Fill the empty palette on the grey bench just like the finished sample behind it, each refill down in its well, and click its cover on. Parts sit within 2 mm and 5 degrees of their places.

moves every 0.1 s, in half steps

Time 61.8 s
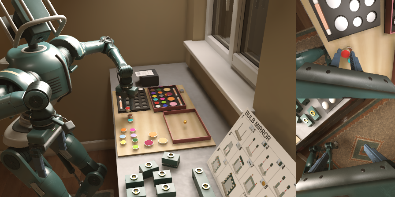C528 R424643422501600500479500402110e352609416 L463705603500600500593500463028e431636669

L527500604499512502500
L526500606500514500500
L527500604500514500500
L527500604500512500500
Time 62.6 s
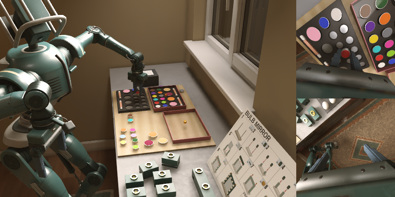C528 R424643422501600500479500402110e352609416 L476705652500600500584500445028e412623678

L523500585501512498500
L518500567500510500500
L513500552500508500500
L507508529
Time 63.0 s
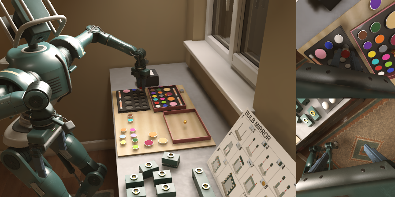C528 R424643422501600500479500402110e352609416 L480705665500600500580500440028e411622678

L502514508
L500514500
L501508498
hold
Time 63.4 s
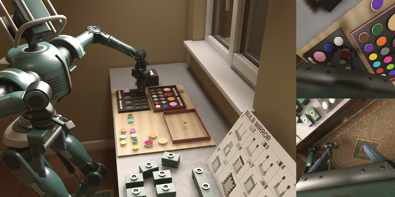C528 R424643422501600500479500402110e352609416 L480708666500600500580500439028e412623678

L500502500500502500500
hold
L500500500
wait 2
L498506499
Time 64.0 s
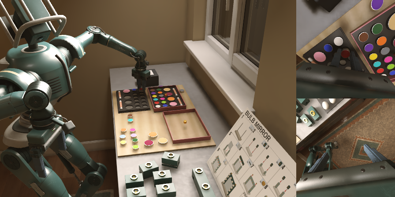C528 R424643422501600500479500402110e352609416 L480708666500600500579500439028e412623678

L498512499
L498516499
L500514500
L500512500
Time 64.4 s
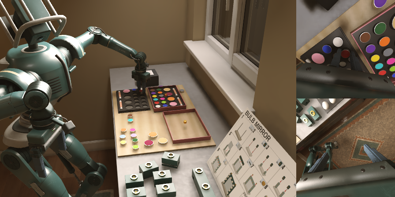C528 R424643422501600500479500402110e352609416 L480711666500600500579500439028e413624678

L500510500
L500508500
L500506500
hold
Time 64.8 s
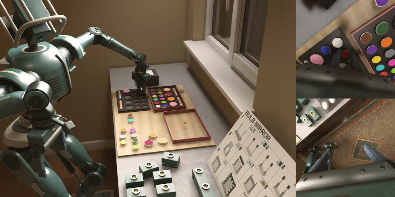C528 R424643422501600500479500402110e352609416 L480713666500600500579500439028e413624677

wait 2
L500500500500500500509
L500498500
hold
L500494500
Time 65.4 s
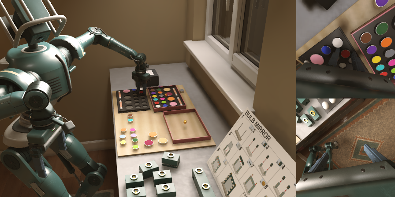C528 R424643422501600500479500402110e352609416 L480713666500600500579500439037e413624677

L500484500
L499472497500500500505
L499470476
L499476447
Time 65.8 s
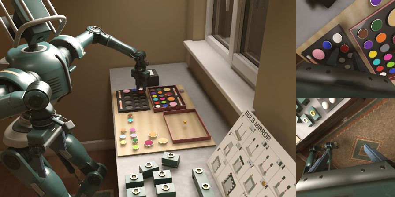C528 R424643422501600500479500402110e352609416 L480707662500600500579500439042e412623678

L500486421
L498494405
L497496400
L497498395
